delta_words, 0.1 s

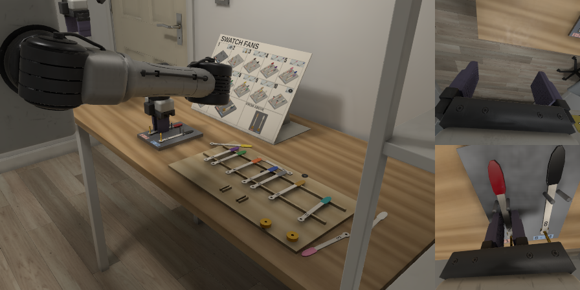R -181 509 1170, 0 100 0, 64 0 -77, 17. L -461 234 1339, 0 100 0, 63 0 -78, 94. Base. Camera 538, 0 44 90, 100 0 0

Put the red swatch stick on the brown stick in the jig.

R right 0 tipaway 0 open 3 L right 0 B500500500
